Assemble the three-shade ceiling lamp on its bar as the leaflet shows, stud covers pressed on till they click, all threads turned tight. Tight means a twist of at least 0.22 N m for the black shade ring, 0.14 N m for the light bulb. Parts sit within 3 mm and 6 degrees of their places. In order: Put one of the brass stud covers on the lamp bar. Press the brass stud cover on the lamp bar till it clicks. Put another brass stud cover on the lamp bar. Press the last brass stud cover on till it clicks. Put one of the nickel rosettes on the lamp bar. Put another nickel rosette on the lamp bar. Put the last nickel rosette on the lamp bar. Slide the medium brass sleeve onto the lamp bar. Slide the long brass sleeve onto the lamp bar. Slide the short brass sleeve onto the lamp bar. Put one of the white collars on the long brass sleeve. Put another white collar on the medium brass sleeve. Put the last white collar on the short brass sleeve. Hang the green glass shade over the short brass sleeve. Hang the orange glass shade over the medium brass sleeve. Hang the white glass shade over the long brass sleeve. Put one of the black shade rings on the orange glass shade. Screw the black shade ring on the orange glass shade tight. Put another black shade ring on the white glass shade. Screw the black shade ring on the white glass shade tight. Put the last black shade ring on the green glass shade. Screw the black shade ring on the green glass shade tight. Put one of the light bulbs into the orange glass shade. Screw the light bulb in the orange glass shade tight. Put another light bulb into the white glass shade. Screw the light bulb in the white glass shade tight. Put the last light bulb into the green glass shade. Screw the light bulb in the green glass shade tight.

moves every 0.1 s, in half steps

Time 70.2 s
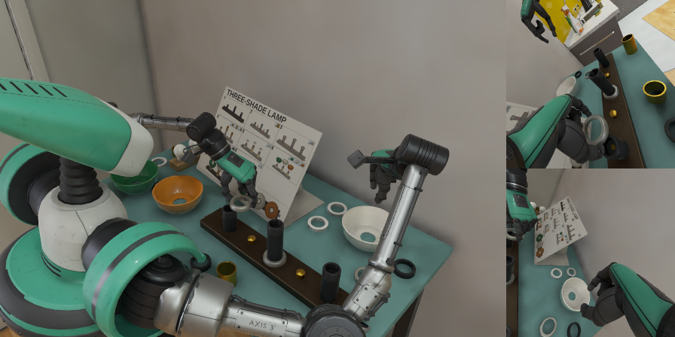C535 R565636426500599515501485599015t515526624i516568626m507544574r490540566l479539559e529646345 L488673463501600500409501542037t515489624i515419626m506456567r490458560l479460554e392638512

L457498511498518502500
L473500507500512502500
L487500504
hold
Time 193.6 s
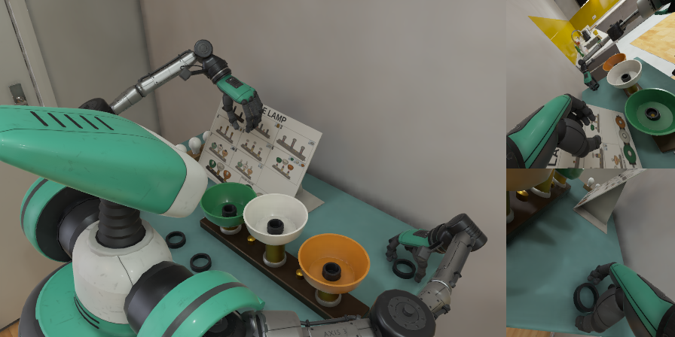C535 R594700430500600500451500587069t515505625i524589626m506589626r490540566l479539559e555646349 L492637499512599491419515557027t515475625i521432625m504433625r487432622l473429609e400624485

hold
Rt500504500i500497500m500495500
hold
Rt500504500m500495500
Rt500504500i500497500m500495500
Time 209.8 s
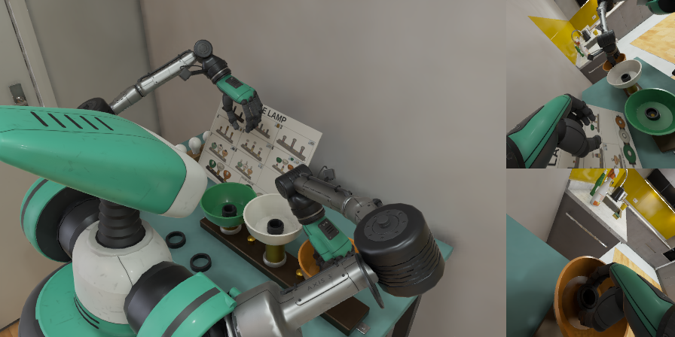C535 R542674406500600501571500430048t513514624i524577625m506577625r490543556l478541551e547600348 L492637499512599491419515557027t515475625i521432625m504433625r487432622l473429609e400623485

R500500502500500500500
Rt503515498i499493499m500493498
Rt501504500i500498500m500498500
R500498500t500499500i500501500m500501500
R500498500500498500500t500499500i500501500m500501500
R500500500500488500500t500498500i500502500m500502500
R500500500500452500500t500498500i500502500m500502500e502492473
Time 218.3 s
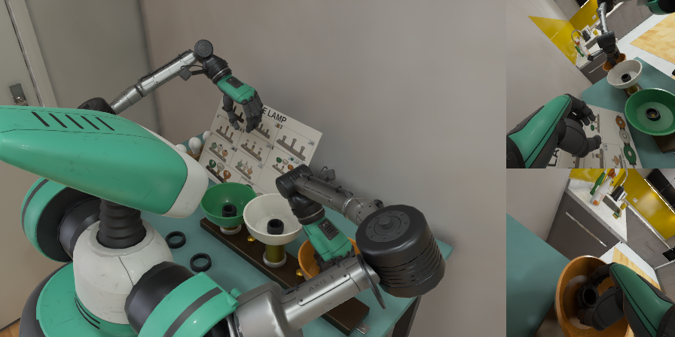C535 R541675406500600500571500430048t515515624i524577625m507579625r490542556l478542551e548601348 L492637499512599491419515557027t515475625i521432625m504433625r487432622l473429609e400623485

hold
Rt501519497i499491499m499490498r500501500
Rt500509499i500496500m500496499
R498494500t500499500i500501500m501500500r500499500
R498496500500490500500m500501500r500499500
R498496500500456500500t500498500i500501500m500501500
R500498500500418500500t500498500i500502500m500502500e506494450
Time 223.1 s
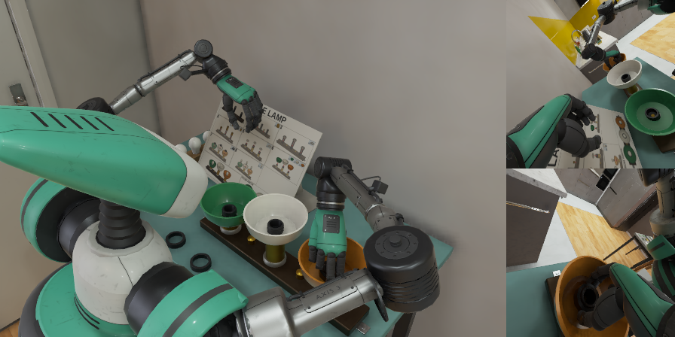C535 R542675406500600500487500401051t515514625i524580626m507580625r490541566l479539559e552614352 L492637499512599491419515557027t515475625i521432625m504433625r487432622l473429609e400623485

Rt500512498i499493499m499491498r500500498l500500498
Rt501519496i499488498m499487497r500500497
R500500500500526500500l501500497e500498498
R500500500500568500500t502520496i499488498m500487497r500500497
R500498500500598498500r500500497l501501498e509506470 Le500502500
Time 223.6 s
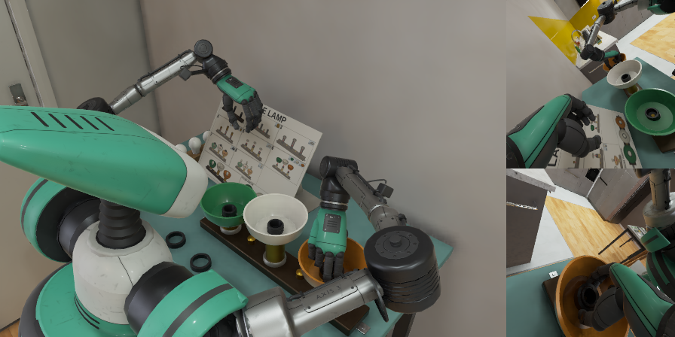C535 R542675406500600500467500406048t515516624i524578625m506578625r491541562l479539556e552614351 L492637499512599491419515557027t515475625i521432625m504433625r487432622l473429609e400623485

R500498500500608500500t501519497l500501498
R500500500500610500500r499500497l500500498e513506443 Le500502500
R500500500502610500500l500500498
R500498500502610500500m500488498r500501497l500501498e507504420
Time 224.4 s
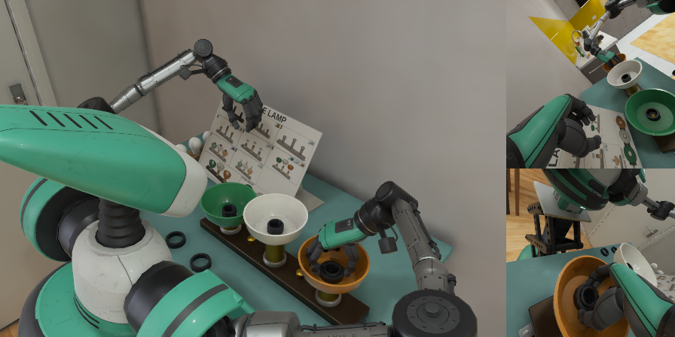C535 R541675406500600499404500529048t516515624i525578625m507578625r490542557l478541552e554616322 L492637499512599491420515557027t515475625i521432625m504433625r487432622l473429609e400623485

R502500500502608498500
R502500500502608498500
R502500500502610500500
R502500500502606500500
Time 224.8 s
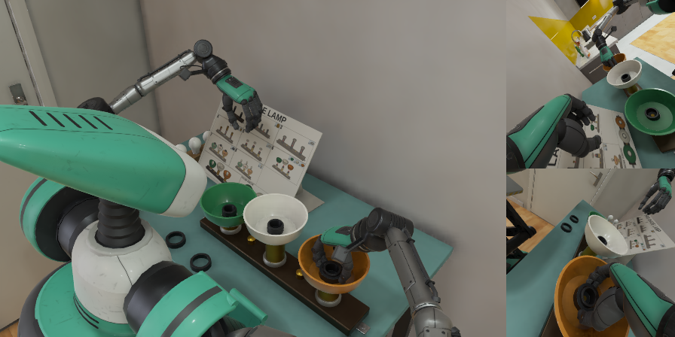C535 R541675406500600499451500587048t516515624i525578625m507578625r490542556l478542551e549621304 L492637499512599491419515557027t515475625i521432625m504433625r487432622l473429609e400623485

R500500500500600500500
R500500500500596498500e490516475
R500500500500598498500
R500500498500600500500
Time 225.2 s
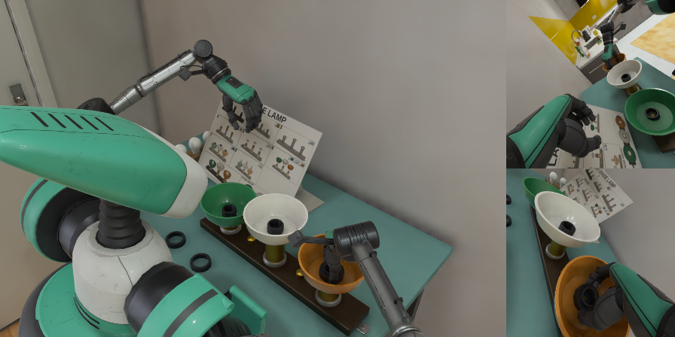C535 R541675406500600500518500598048t516515624i524577625m507578625r490542556l478542551e547624298 L492637499512599491419515557027t515475625i521432625m504433625r487432622l473429609e400624485

R500500498500604500500
R500500500498608500500
R500500500498610498500
R500500500498610498500
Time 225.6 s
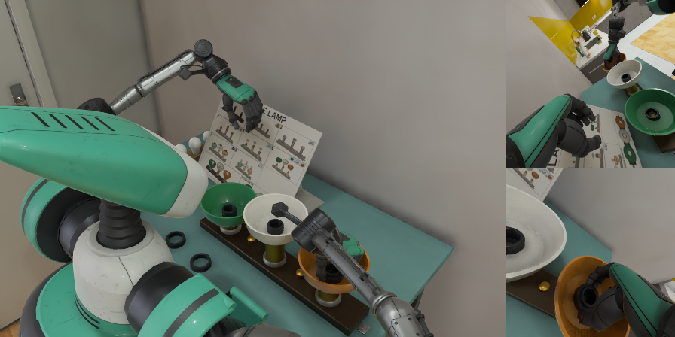C535 R541675406499600500580500561048t516515624i524577625m507577626r490542556l478542551e551616310 L492637499512599491419515557027t515475625i521432625m504433625r487432622l473429609e400623485

R500500500500610500500
R500500498500610500500e500450620
R500500498498610500500t503521497i498490499r499501500
R500500498498610498500e485466604
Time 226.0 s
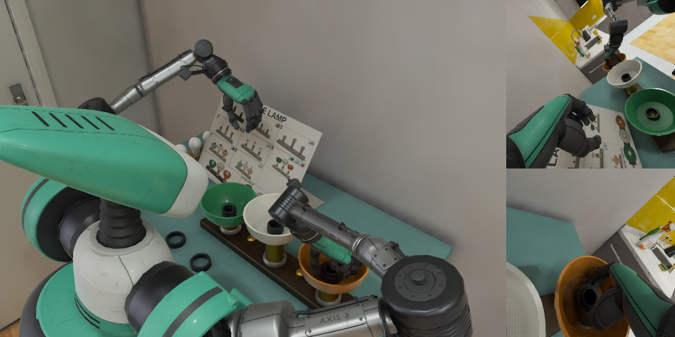C535 R541675406500600501599500489048t512515624i525577625m507577626r490542556l478542551e552607334 L492637499512599491419515557027t515475625i521432625m504433625r487432622l473429609e400623485

R498500498498610500500e475462591
R498498498500600500500t508521496e467456572
R500498500500564500500t513521496
R500500500500526500500
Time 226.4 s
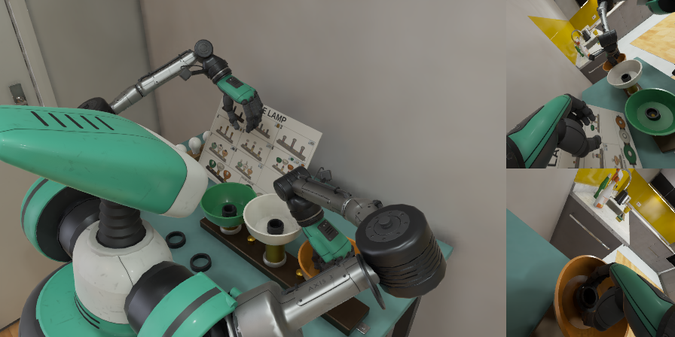C535 R541675406500600500573500432046t507516624i525577626m507578626r490543556l478542551e547600348 L492637499512599491419515557027t515475625i521432625m504433625r487432622l473429609e400623485

R500500500t516520497i497489498
hold
Rt512514499i498492499m499492498
R500498502t503504500i499498500m500498500
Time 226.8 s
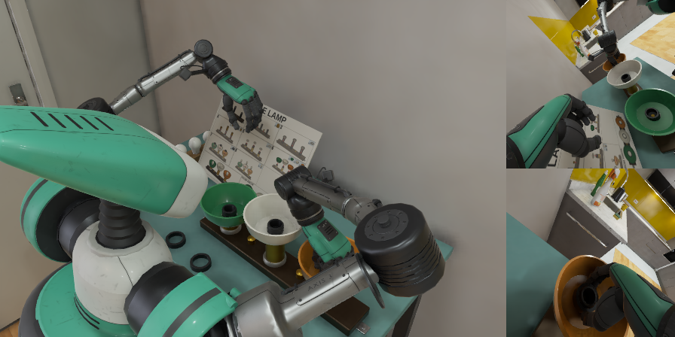C535 R541675405500600500572500431046t508516624i525577625m507578626r490543556l478542551e547600348 L492637499512599491419515557027t515475625i521432625m504433625r487432622l473429609e400623485

Rt499500500i500501500m500501500
R500496502t499499500i500501500m500501500
Rt500498500i500502500m500502500
Rt501498500i500502500m500502500
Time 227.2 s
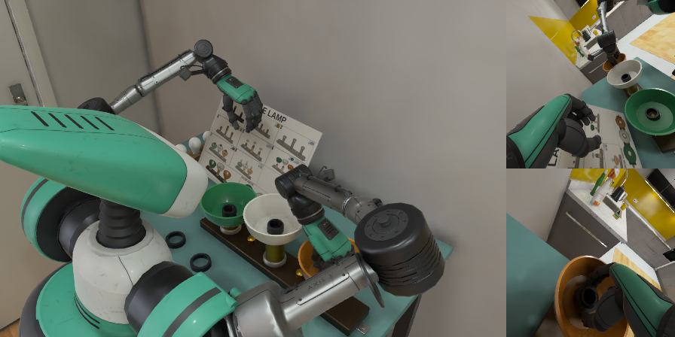C535 R541674406500600500572500430051t507514624i525579626m508580626r490543556l478542551e547600348 L492637499512599491419515557027t515475625i521432625m504433625r487432622l473429609e400623485

Rt502494500i500506500m500506500r500499502l500499501
Rt504490500i500510500m499509499r500499504l500498504
Rt505492500l501497504
Rt505495500i499504499r500499506l501499505
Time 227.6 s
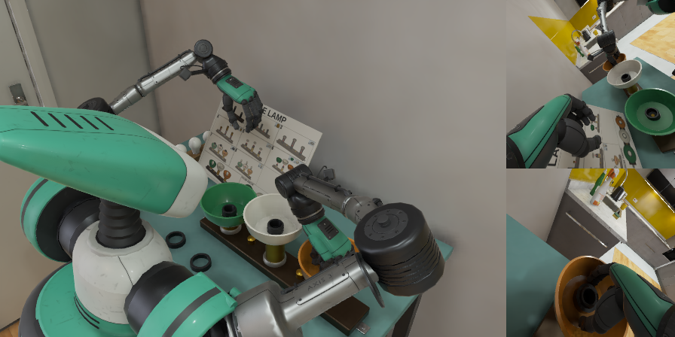C535 R541674406500600501571500430068t511506624i525588626m507588625r490542559l478540554e547600348 L492637499512599491419515557027t515475625i521432625m504433625r487432622l473429609e400623485

Ri499501500 L500500500500498500500
Rt502500501i499500500r500501503l500500503 L500500500500490500500
Rr500500502 L500498500500478500500
Rt501500500r500500502l500500502 L498498498500460500500
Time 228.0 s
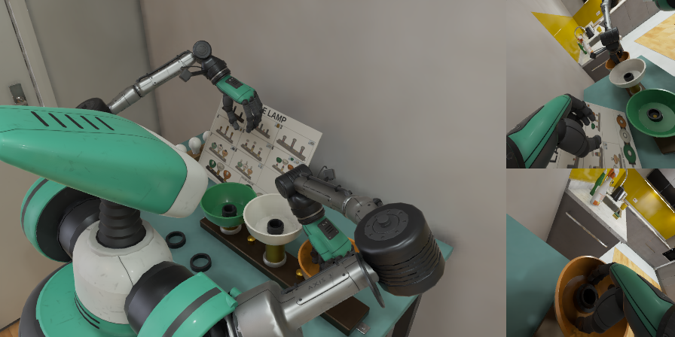C535 R541674406500600500571500430070t514504625i524589625m507590625r490542564l478539558e547600348 L492637499513599492416515551027t515475625i521432625m504433625r487432622l473429609e398624484

Rt501500500 L498498498500446500500
Rr500499501 L496498499500438500500
Rr500499501l501500501 L498498498500440500500e452494490
L500498498500454500500
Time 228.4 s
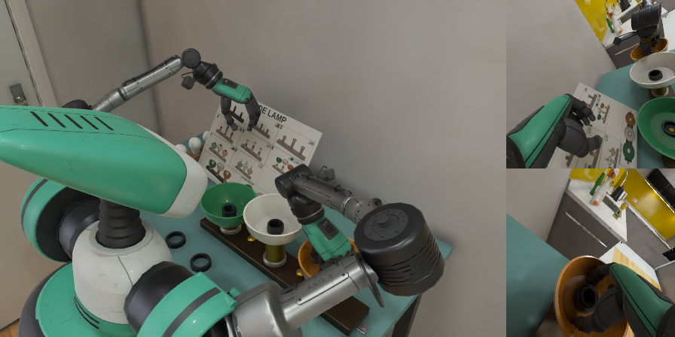C535 R541674406500600500571500430070t515504624i524589625m507590625r490540566l478539559e547600348 L491637499514599498402514514027t515475625i521432625m504433625r487432622l473429609e388623483

L500498498500470498500
L500500500
R500498500 L500500500500496500500
R500492500500496500500
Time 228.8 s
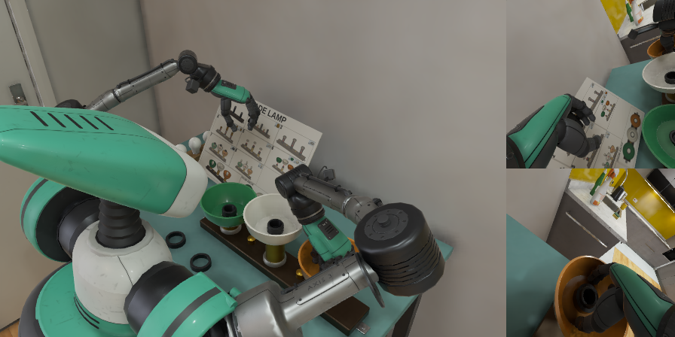C535 R541674406500600500571500430070t515504624i524589625m507590625r490540566l479539560e547600348 L492637499515599499401515501027t515475625i521432625m504433625r487432622l473429609e385623482

R500480498500490500500 L500498500
R500460498500482500500
R498440500500476500500e481460473
R489424506500474500500e470446477
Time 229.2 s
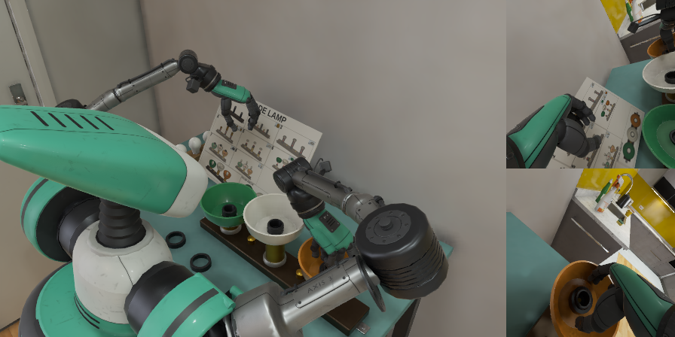C535 R541669406500600500577500437070t515504624i524589625m507590625r490540566l479539560e546596344 L492637499515599499401515501027t515475625i521432625m504433625r487432622l473429609e385623482

R471418511500478500500e468452489
R447428521500482500500e459448507
R424444529500484500500e450448529
R405462538500484500500e447456547
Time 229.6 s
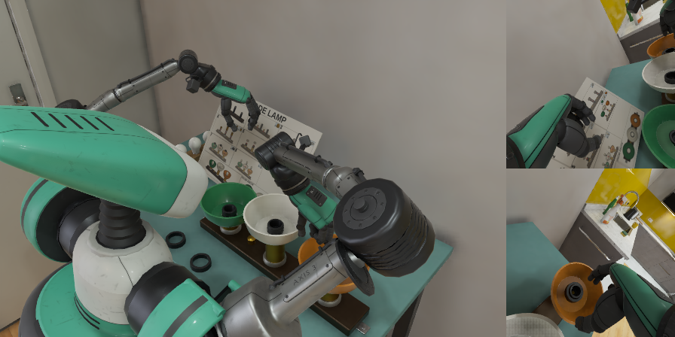C535 R534654409500600501586500449070t515504624i524589625m507590625r490540566l479539560e537585345 L492637499514599499401514501027t515475625i521432625m504433625r487432622l473429609e385623482

R395478542500484500500e453472558
R392490544500484500500e452480567
R389494543500482500500e449484569
R388498543500482502500e444488568
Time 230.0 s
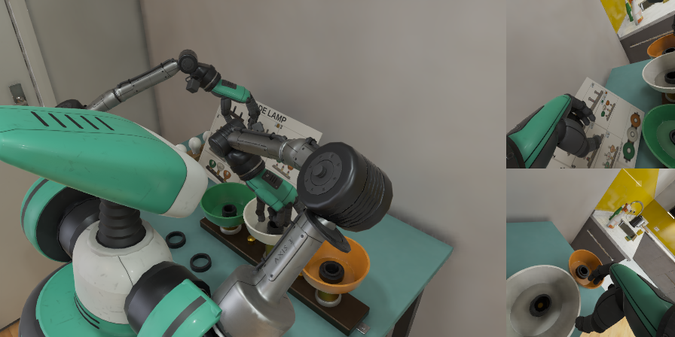C535 R510650418501600500592499461070t515504624i524589625m507590625r490540566l479539560e527580358 L492637499515599499401515501027t515475625i521432625m504433625r487432622l473429609e385623482

R388500543500482502500
R390502545500482502500
R391508542500482502500
R399524539502484502500e456532576
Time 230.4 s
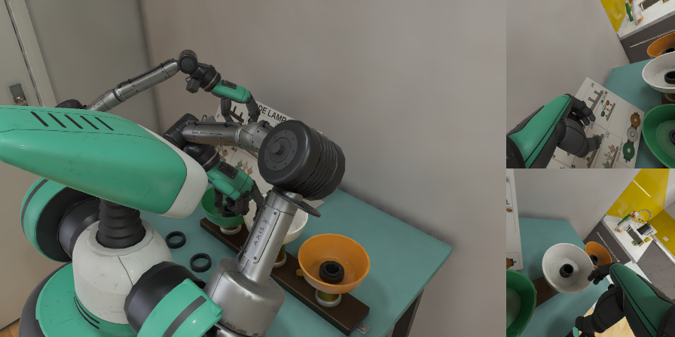C535 R490650426501600500596499471070t515504624i524589625m507590625r490540566l479539560e514580372 L492637499514599499401514501027t515475625i521432625m504433625r487432622l473429609e385623482

R409544535502486502500e466548579
R426570531502488502500e470554574
R441590524500490502500e479568570
R456606517500492502500e498594571
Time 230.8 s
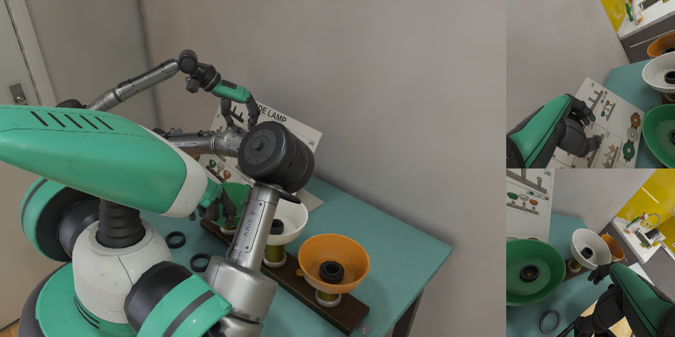C535 R472663434500600500598500481070t515504624i524589625m507590625r490540566l479539560e508590387 L491637499515599499401515501027t515475625i521432625m504433625r487432622l473429609e385623482

R464610514e505612568
R472606513502496500500e506618558
R473596511502496500500e501612544 Le500500502
R479572506502496500500e499588529
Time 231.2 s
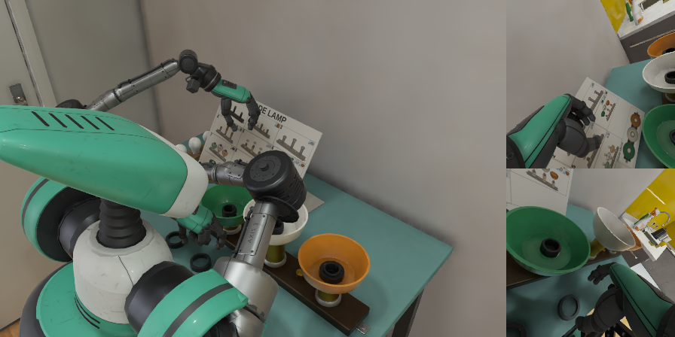C535 R465684437500600500599500484070t515504624i524589625m507590625r490540566l479539560e508613400 L492637499515599499401515501027t515475625i521432625m504433625r487432622l473429609e385623482

R486548502e501566516
R496522501
hold
hold
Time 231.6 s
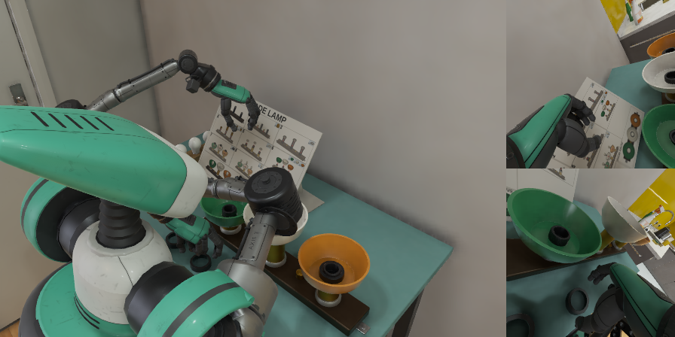C535 R464691437500600500599500485070t515504624i524589625m507590625r490540566l479539560e508622402 L492637499515599499401515501027t515475625i521432625m504433625r487432622l473429609e385623482

hold
R498510500500498502500e506520501
R498524500e509540503
R498536502e503556506
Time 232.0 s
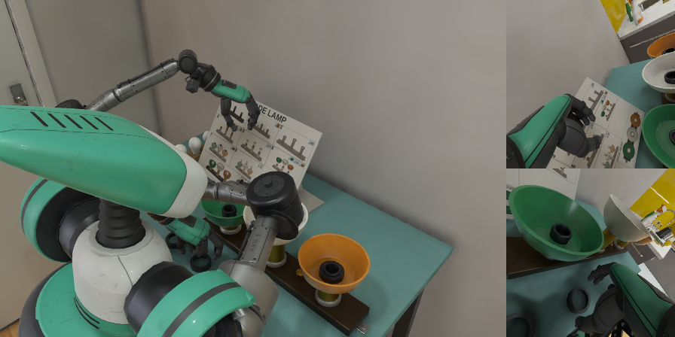C535 R463693437499600500599501486070t515504624i524589625m507590625r490540566l479539560e509626402 L491637499515599499401515501027t515475625i521432625m504433625r487432622l473429609e385623482

R500540502e503554504
R500534500e502544502
R500524500e502530500
R500512500e500516500
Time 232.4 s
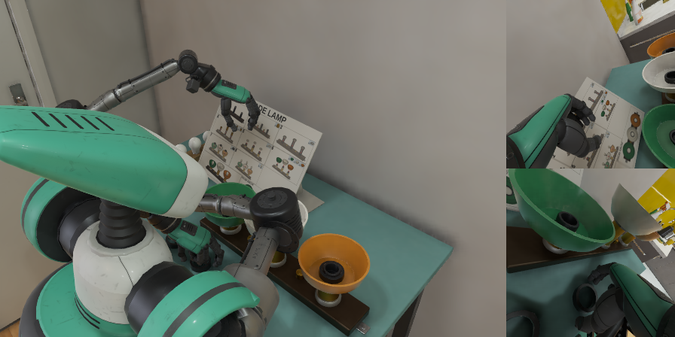C535 R463700438499600500599501486070t515504624i524589625m507590625r490540566l479539560e510635402 L492637499515599499401515501027t515475625i521432625m504433625r487432622l473429609e385623482

hold
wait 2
Rt500502500i500498500m500497500
Rt500505500i500495500m500495500
Rm500495500
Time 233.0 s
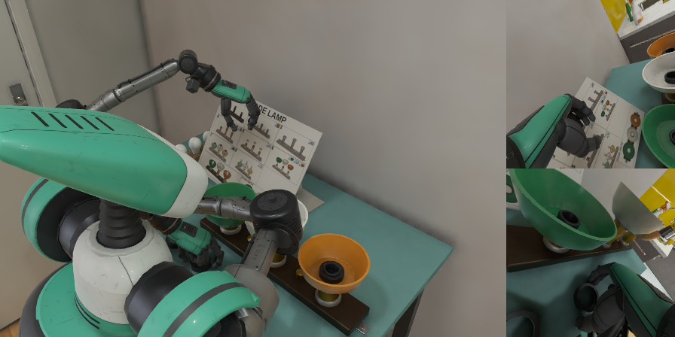C535 R463700438499600501599501486066t515506624i524587625m507587625r490540566l479539560e510635402 L492637499515599499401515501027t515475625i521432625m504433625r487432622l473429609e385623482

Rt500504500i500495500m500495500
Rt500504500i500495500m500495500
Rt500504500i500495500m500495500
Rt500504500i500495500m500495500
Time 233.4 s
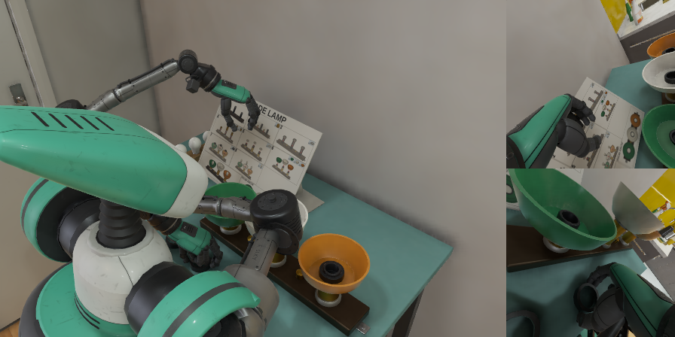C535 R463700438500600501599501486056t515511624i524582625m507582625r490540566l479539560e510635402 L492637499515599499401515501027t515475625i521432625m504433625r487432622l473429609e385623482

Rt500504500i500495500m500495500
Rt500504500i500495500m500495500
Rt500499500i500498500m500501500
Rt500505500m500499500
Rt500510499i500497499m500497499r500500497l500500498
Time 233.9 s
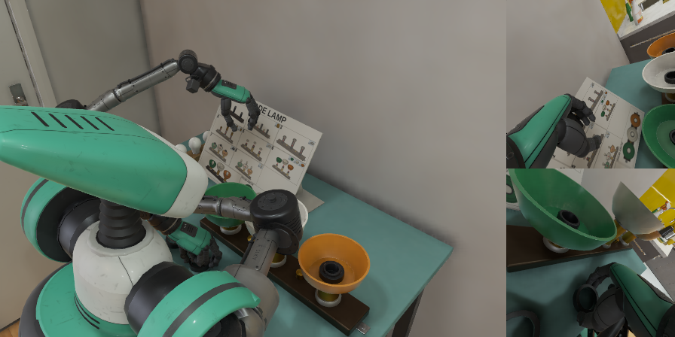C535 R463700438499600501599501486050t515512625i524577626m507578625r490540566l479539560e510635402 L492637499515599499401515501027t515475625i521432625m504433625r487432622l473429609e385623482

Rt501513498i499495499m499494498
R500496498r500500497l501500497
R500488498t501512499i499493500m500493499r500500497l501501497
R500472500500498500500i500493499r500500497
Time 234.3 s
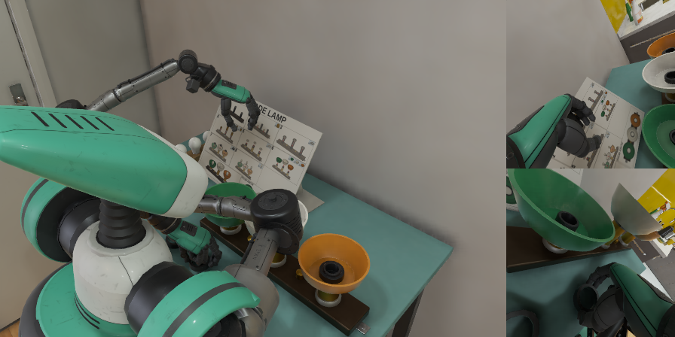C535 R463699437499600501599501486048t515514624i523577626m506578625r490540562l479540556e510635402 L492637499515599499401515501027t515475625i521432625m504433625r487432622l473429609e385623482

R500456500r500500497l500500498e502464498
R502432502500498500500r500500497l500500498e501438496
R504414499500496500500e501422492
R510400498498490500500r500501497l500501498e507412483
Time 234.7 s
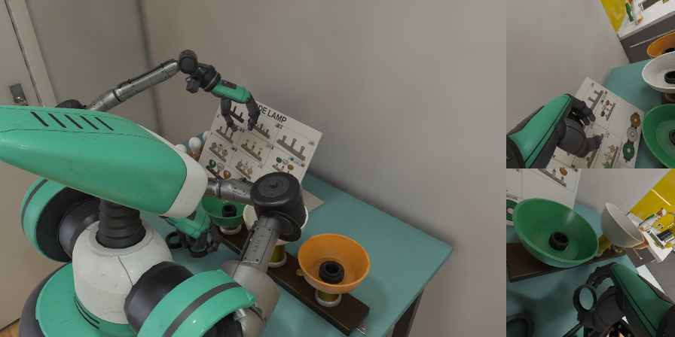C535 R464684437499600501599501489048t515513624i524576625m507577625r490540559l479540554e511624401 L491637499515599499401515501027t515475625i521432625m504433625r487432622l473429609e385623482

R518392499498482500500e511396470 Le500500502
R530392499500470500500e518380450
R542398499500460500500r500501499l500501498e525376431 Le498494498
R554408497498448498500e536388413
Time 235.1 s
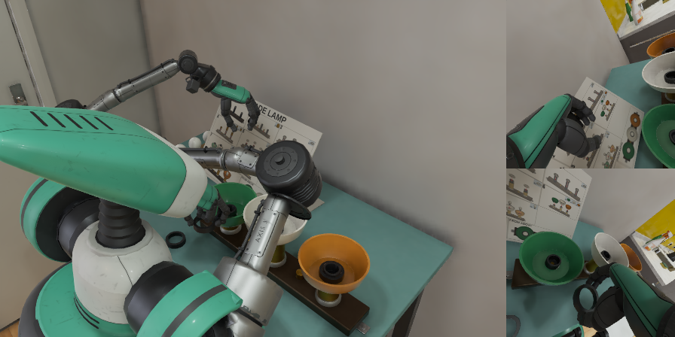C535 R471663437499600500599501512048t515513624i524576625m507577625r490541557l478541551e514601392 L491637499514599499401514501027t515475625i521432625m504433625r487432622l473429609e385623482

R562416498498438498500e548406399
R566434497500432500500r499501499e568446399
R568450497500430500500e586486407
R570470496500430500500e595522415
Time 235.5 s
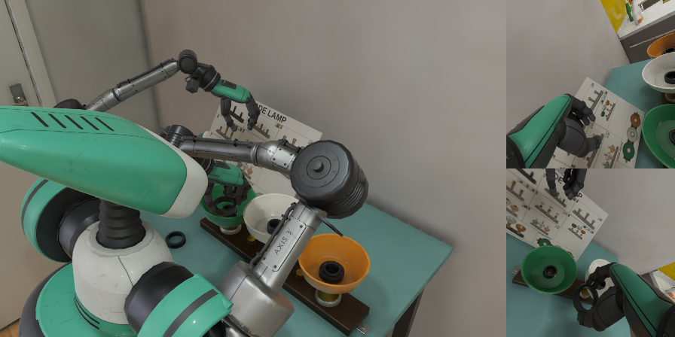C535 R482651437500600500586500551048t515513624i524576625m507577625r490542556l478542551e527589372 L491637499515599499401515501027t515475625i521432625m504433625r487432622l473429609e385623482

R571484498500430500500e598546417
R570494496500430500500
R568498497500428500500
R568500497500428500500
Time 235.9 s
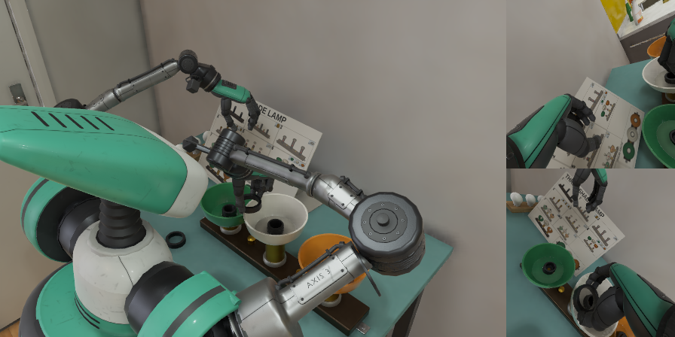C535 R498649436500600499546501589048t515513624i524576625m507577625r490542556l478542551e545600354 L492637499515599499401515501027t515475625i521432625m504433625r487432622l473429609e385623482

R568504497500432500500
R561512498502440500500
R550522498502450500500e522546450
R534530498500464500500
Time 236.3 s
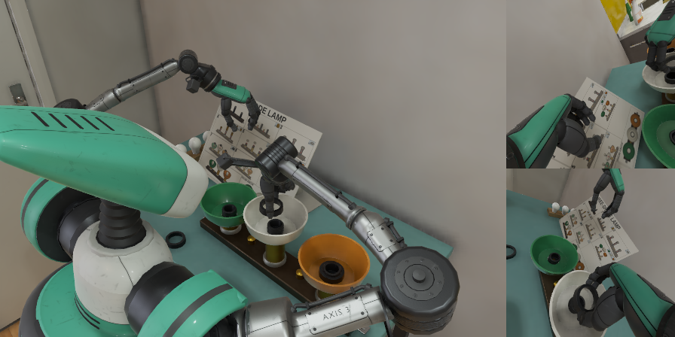C535 R510652436500600500508500600048t515513624i524576625m507577625r490542556l478542551e553612340 L492637499515599499401515501027t515475625i521432625m504433625r487432622l473429609e385623482

R520534499500478500500
R508530499500490500500
R502524500
R500514500
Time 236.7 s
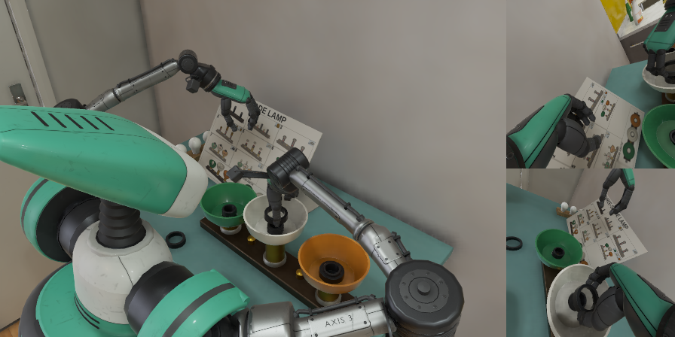C535 R512658435500600500501500600048t515513624i524576625m507577625r490542556l478542551e555616338 L492637499515599499401515501027t515475625i521432625m504433625r487432622l473429609e385623482

R500506498500500500500
hold
R500498500
hold
R498508502
R498518502
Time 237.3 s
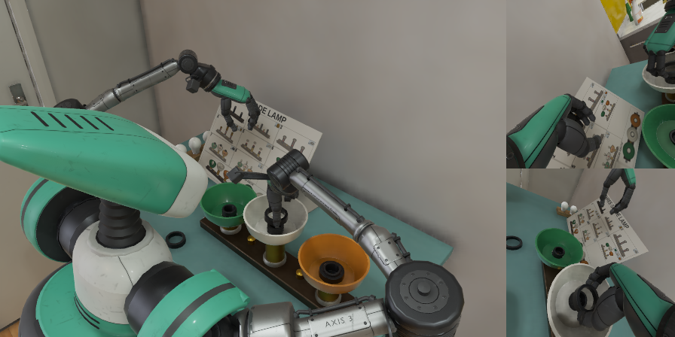C535 R512659436500600500501500600048t515513624i524576625m507577625r490542556l478542551e555617338 L492637499515599499401515501027t515475625i521432625m504433625r487432622l473429609e385623482

R498526500
R500526500
R500526500
R500522500
